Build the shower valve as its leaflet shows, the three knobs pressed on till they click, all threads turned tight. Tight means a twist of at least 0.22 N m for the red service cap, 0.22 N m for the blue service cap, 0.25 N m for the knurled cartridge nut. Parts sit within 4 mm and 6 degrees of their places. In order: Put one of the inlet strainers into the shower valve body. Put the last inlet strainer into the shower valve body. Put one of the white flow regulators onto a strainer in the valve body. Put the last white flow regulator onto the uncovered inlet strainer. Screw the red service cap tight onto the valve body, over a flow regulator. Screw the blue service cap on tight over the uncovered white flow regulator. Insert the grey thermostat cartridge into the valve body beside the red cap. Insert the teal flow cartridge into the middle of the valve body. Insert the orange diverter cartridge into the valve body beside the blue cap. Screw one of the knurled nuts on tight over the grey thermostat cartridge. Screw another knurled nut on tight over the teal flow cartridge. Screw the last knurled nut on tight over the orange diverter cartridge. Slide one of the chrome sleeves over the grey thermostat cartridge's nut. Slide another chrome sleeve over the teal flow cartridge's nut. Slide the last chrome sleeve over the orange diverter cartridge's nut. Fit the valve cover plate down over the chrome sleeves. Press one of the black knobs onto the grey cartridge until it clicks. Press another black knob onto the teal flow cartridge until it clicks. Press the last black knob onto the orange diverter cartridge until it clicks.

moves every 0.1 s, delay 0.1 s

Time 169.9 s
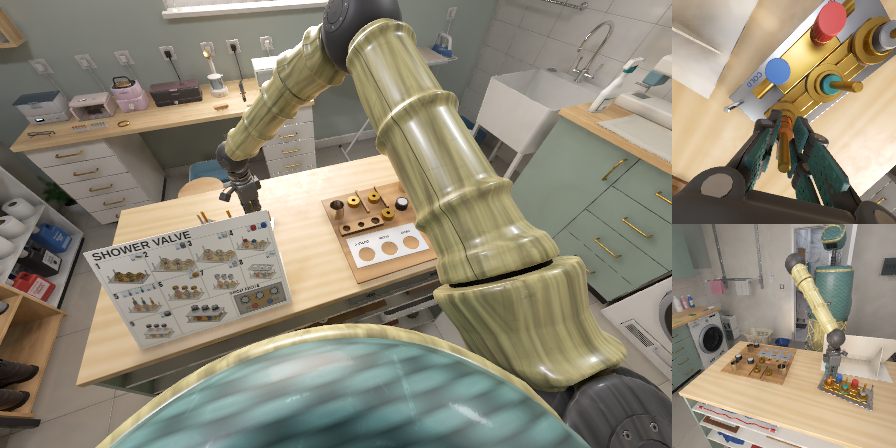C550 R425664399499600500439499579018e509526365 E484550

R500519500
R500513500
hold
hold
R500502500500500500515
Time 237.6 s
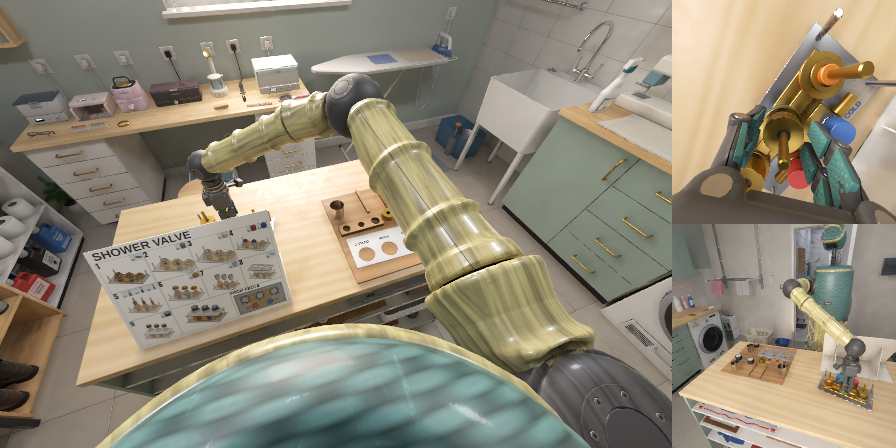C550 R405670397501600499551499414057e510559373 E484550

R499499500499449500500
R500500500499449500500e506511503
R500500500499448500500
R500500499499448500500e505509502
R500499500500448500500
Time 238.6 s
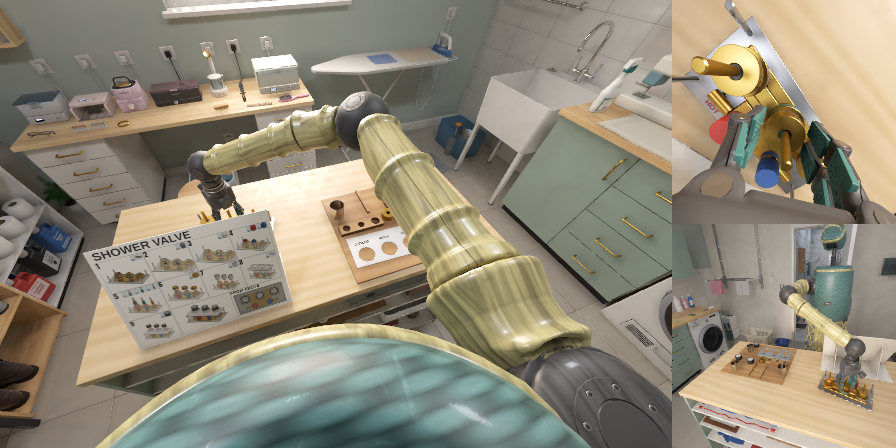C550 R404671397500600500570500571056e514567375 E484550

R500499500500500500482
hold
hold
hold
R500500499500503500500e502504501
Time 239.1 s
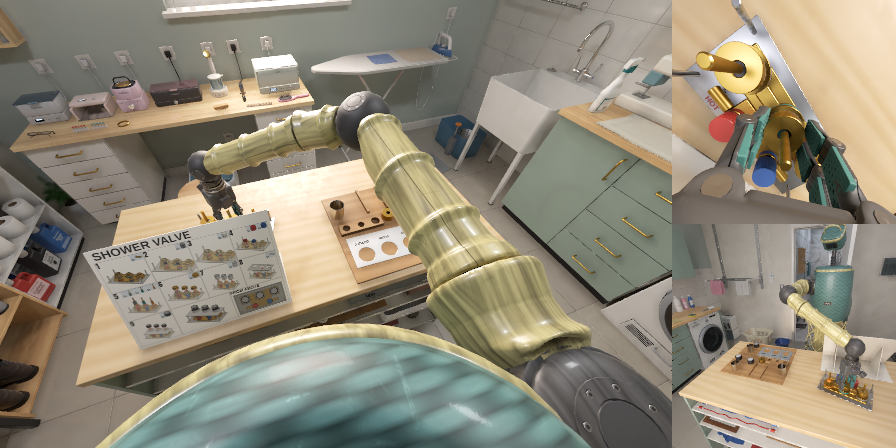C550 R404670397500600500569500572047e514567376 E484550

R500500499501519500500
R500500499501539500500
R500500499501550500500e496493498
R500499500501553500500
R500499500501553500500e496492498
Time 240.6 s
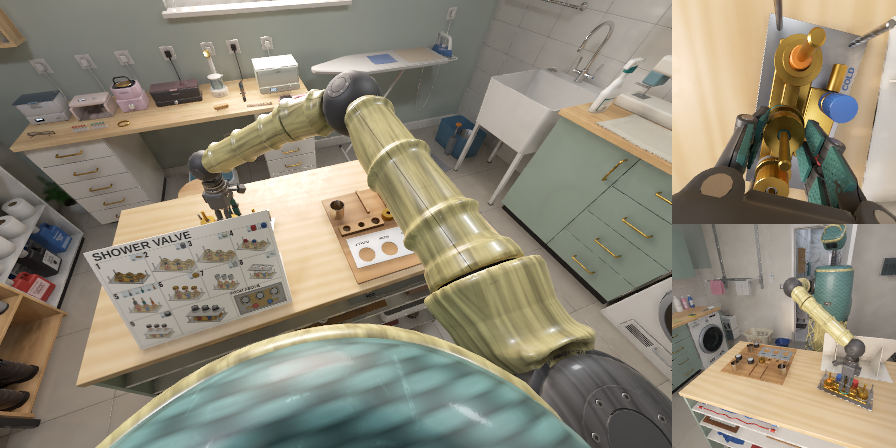C550 R404671397500600499490499400047e508556372 E484550

R502498499501553499500
R502498499501554499500e490484493
R502498499501554499500
R501498499501554499500e488485492
R501497500501556499500
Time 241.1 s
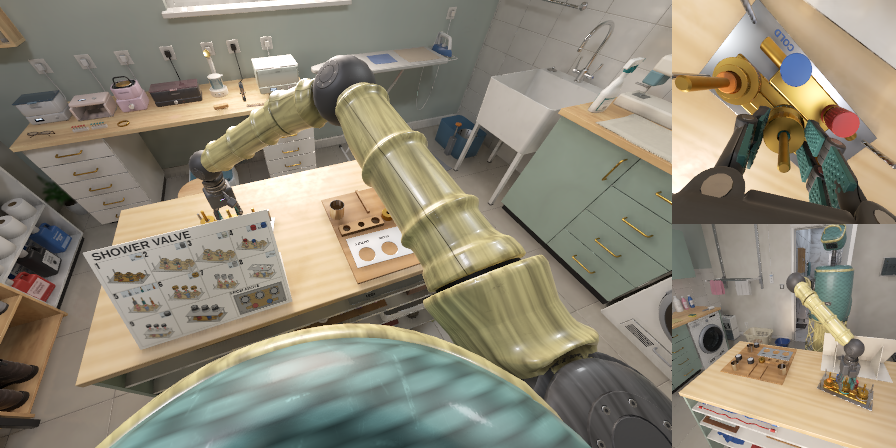C550 R404671397499600499412498452047e503549369 E484550

R501497500501557499500e484482489
R501498500501557498500
R501498500501557499500e482485488
R500498500501555501500
R500498500501556501500
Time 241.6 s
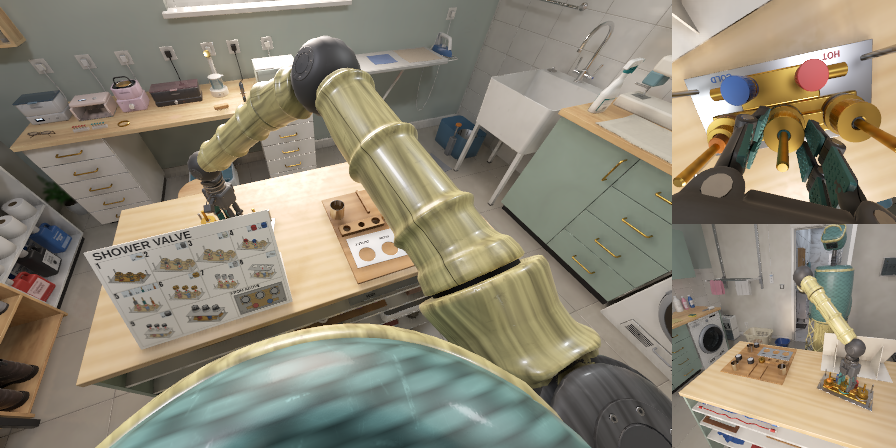C550 R405671397500600500412500547048e496541364 E484550

R500498500501554500500e484485486
R500498500501538500500
R501498501500517500500
hold
hold
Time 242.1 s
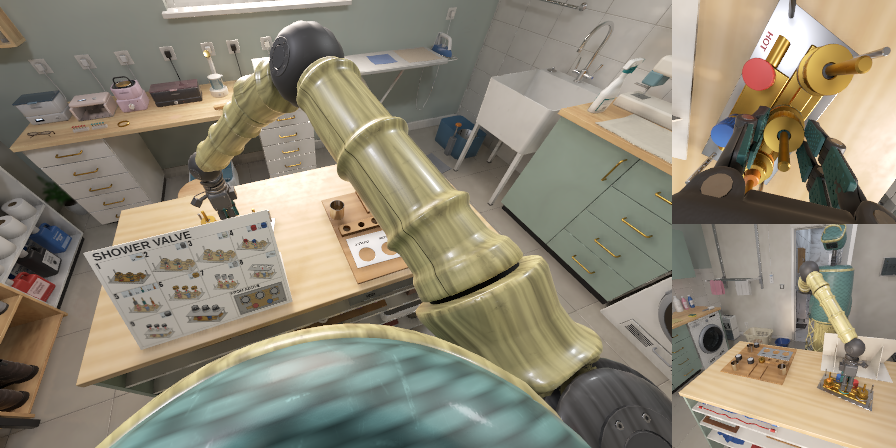C550 R405671396500600500465500594047e490536359 E484550

R500499501500502500511
hold
R500499500
hold
hold
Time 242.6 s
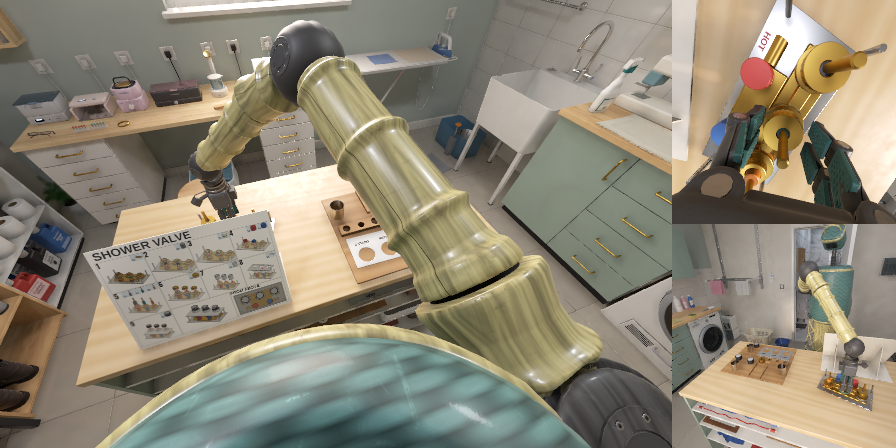C550 R404671397499600500467500594058e489536359 E484550

hold
hold
R501489500
R502478500500499500500
R508465500500495500500
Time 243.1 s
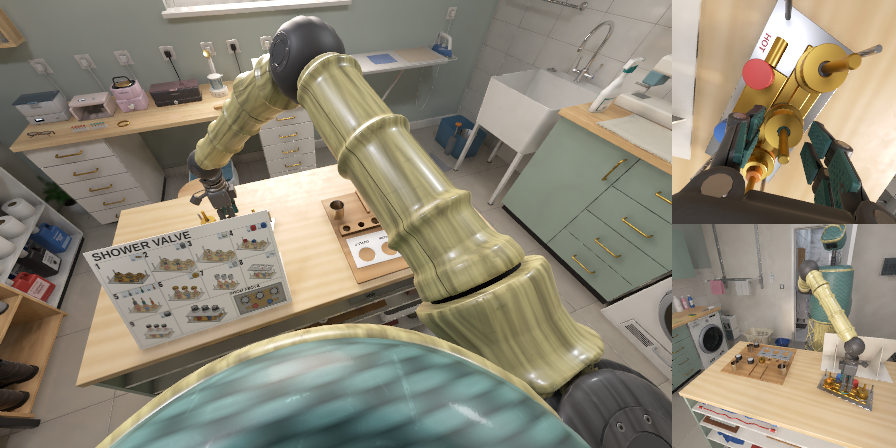C550 R405668397499600500467500594058e490534358 E484550

R517460500500489500507e524471501
R530461503500480500500e538471507
R542469504499471499500e549476511
R549480506499466499500e553483514
R551490505499465500500e555491515
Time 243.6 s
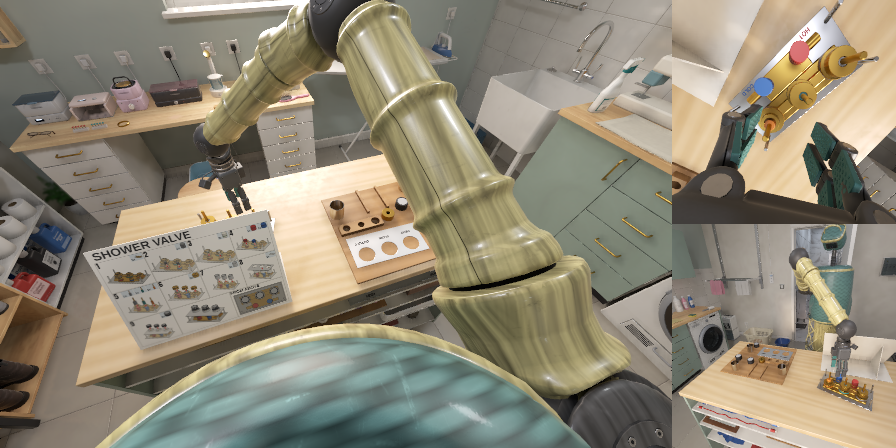C550 R419649398499600501436499577065e505519360 E484550

R552496505499464500500e555496515
R552499505499464499500e554500513
R552500506499464499500e554503512
R551501505499465499500e554505510
R552500505499465499500e555505507
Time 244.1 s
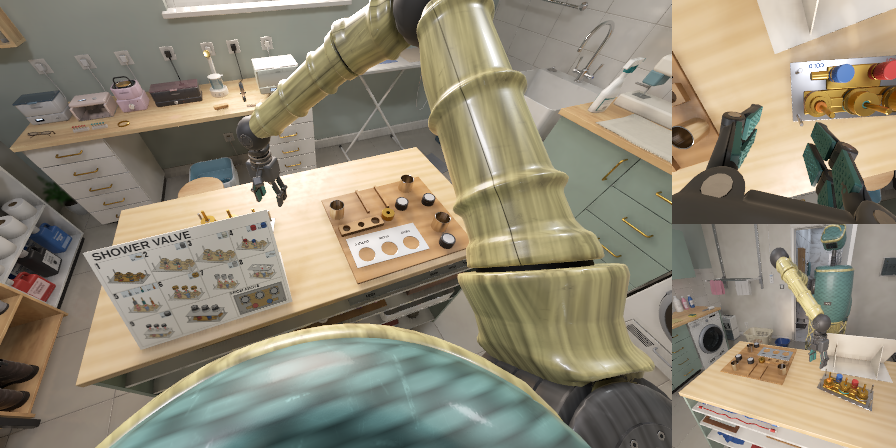C550 R447647402499600500402499521065e535517368 E484550

R551500505499464499500e554506505
R551500505499464500500e554507503
R551501505499465500500e554508500
R551501505500465499500e553509498
R551500505500464499500e552510496
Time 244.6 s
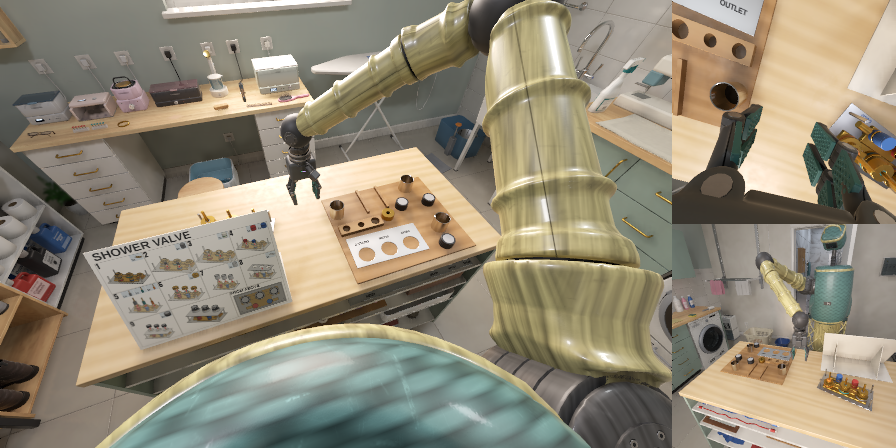C550 R474648406499600500410499456065e564520370 E484550

R551499505499464499500e552510493
R551500505499464500500e551511491
R551500505499464500500e550511489
R550500505500465500500e548511487
R550501504500465499500e546512485
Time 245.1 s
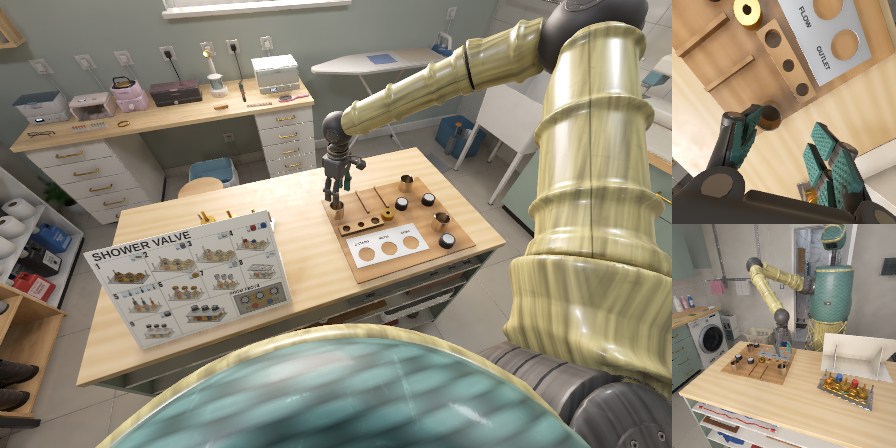C550 R502647410499600500457499409065e593526367 E484550

R550500505499464499500e544512484
R550501505499464500500e544513482
R551503505500464500500e543514481
R551509505500464499500e540516481
R549515505500465499500e534518483
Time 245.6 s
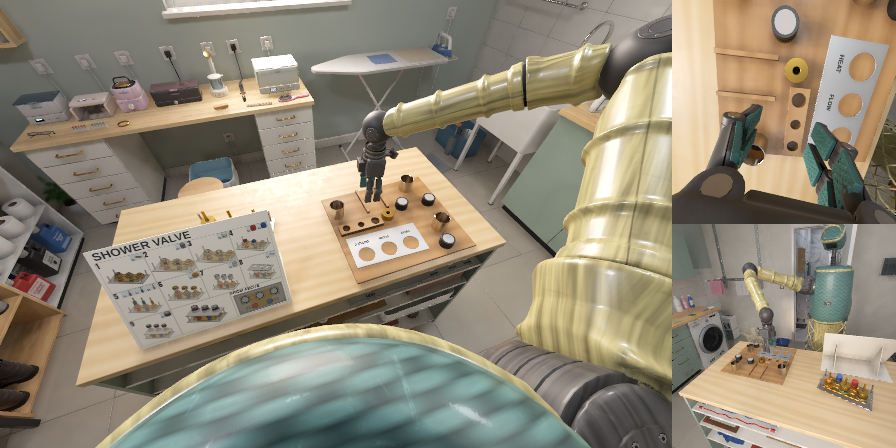C550 R530649413500600500523500403065e618533358 E484550

R541526504500471500500e526520488
R532533504500477500500e517520494
R520535502500485499500e506518501
R510532501500493499500
R503524500500498500500
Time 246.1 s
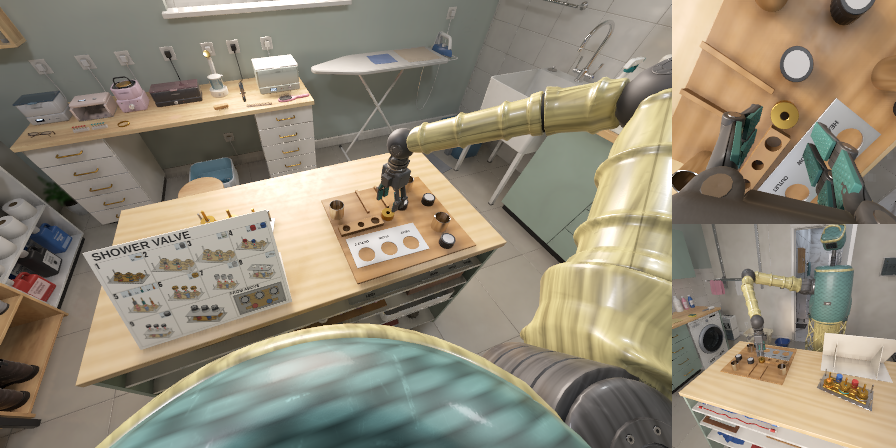C550 R547664415500600500562499421065e630543353 E484550

R500515499
R499507499
hold
hold
hold
hold
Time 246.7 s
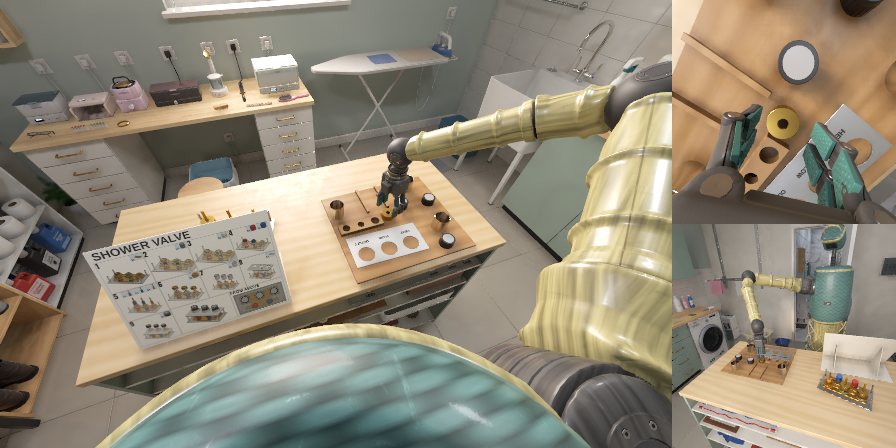C550 R548670415500600500562500422065e629546355 E484550

hold
hold
R498499500
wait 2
R500500499
R500501499
R500510501
R499519502
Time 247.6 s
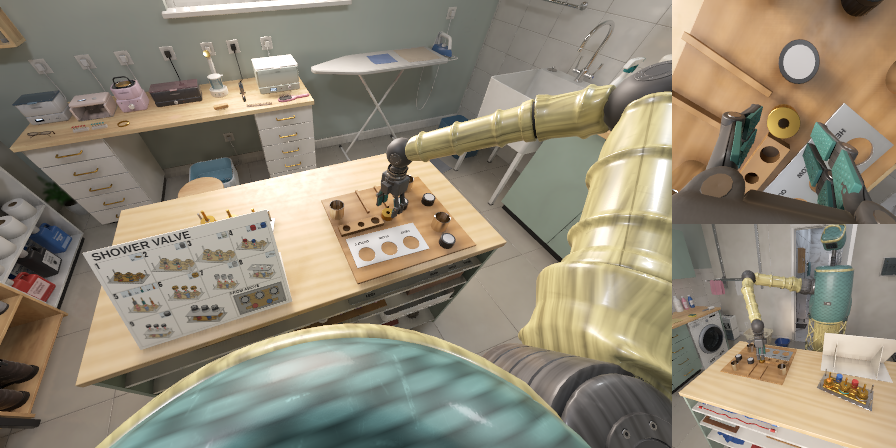C550 R548670415500600500562500422065e628546355 E484550

R499522501e494511507
R500518500e496509505
R500510499e499506502
hold
hold
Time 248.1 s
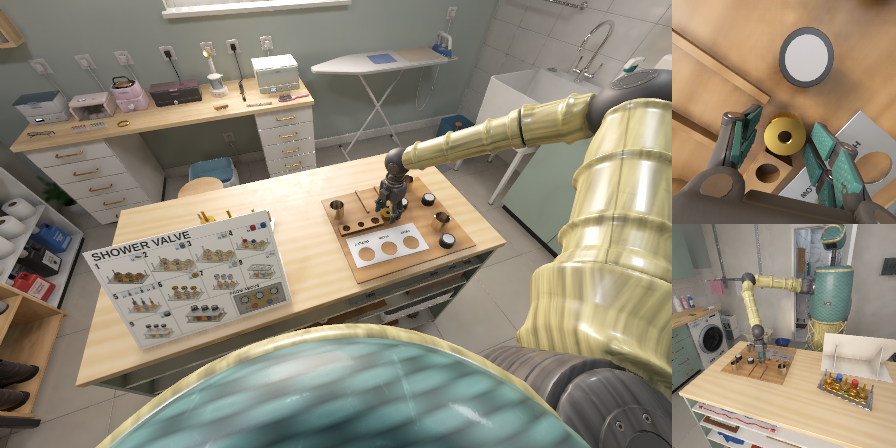C550 R548679416500600499562499422065e626550358 E484550

R499499500500500500474
hold
hold
hold
hold
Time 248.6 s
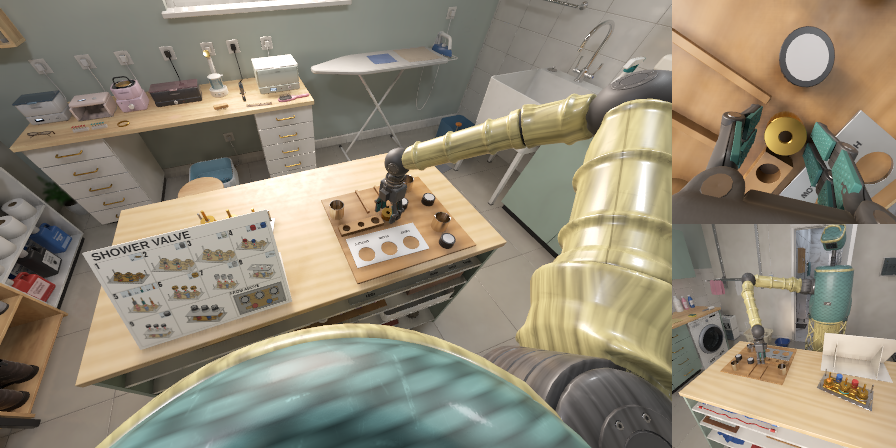C550 R548679416500600499562499422065e626550358 E484550

hold
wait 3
R500500499500500500490
hold
hold
hold
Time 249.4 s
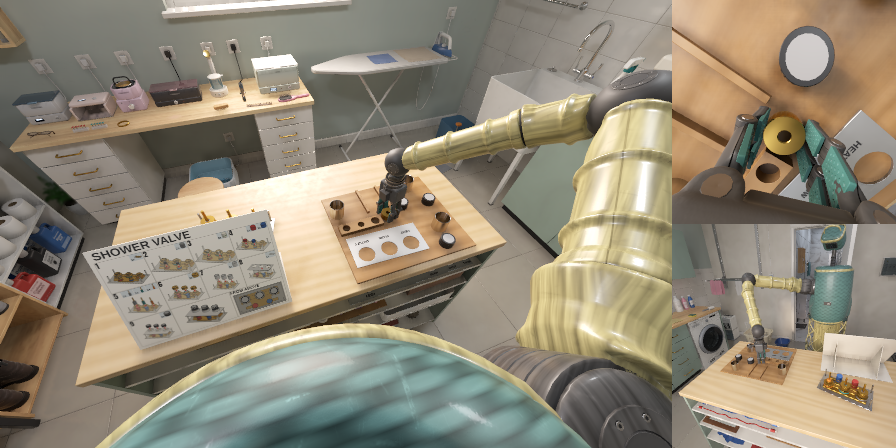C550 R548679416500600500562500422047e626550358 E484550

hold
R498490500500499500500
R494479499500497500500
R482470498500493500500
R469468495500488500500e488486505
R453471495500482499500e477486512
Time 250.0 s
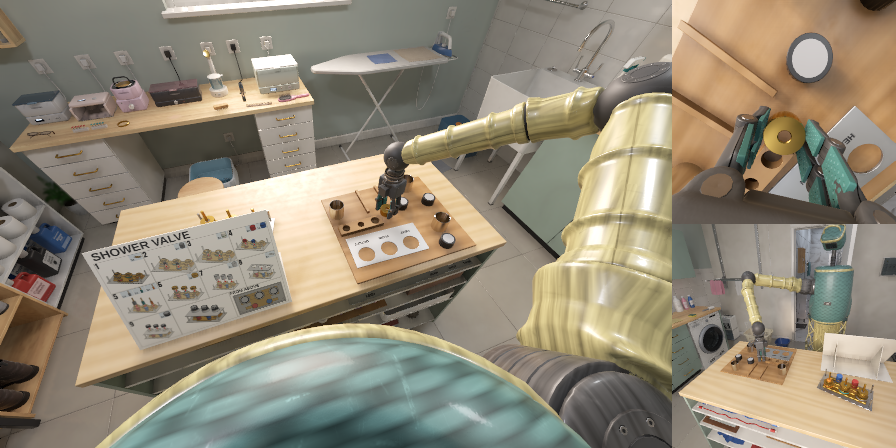C550 R544672415500600500566500425046e625547357 E484550

R443478493500477500500e467489518
R437484492500475500500e460491521
R436487492500474500500e457493521
R435488492500474500500e454496521
R436488493500474501500e454497519
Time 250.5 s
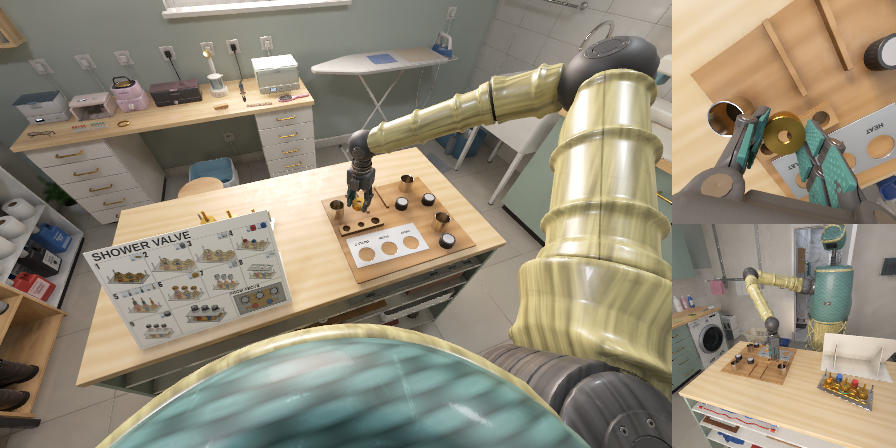C550 R515661411501600500591499458046e607541366 E484550

R436489492499474501500e454497517
R436489492499474501500e452500516
R436489493500474501500e451501514
R436489492500474501500e451501512
R435489491500474500500e450502510
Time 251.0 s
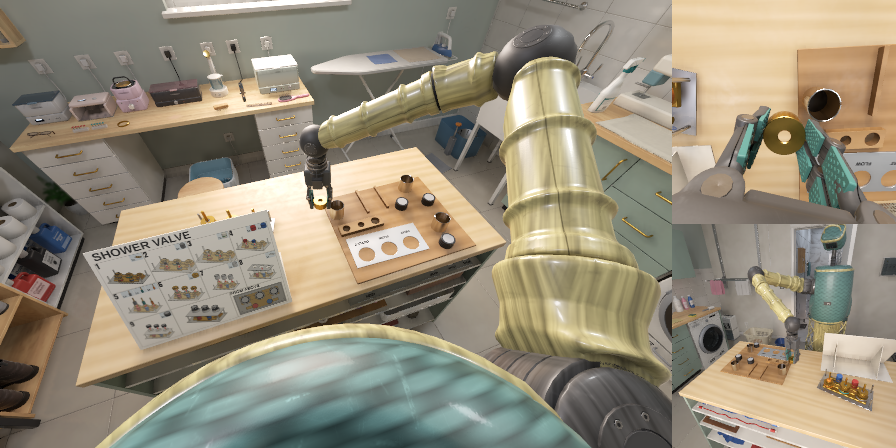C550 R481655407500600500600500506046e582540374 E484550

R436488493501474500500e450503508
R437490492500475501500e450505506
R439490492500476501500e451505504
R444492493500477501500e456506502
R450494494500480501500e459508501
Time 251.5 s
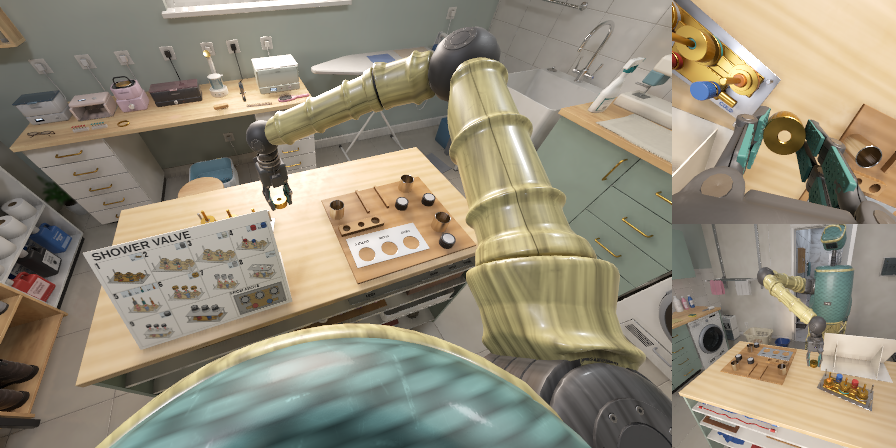C550 R447650402501600500586500551046e554542378 E484550

R459499495500483500500e465509500
R467501496501487500500e472510500
R479505497501491501500e482508500
R489507498500495501500
R496505499
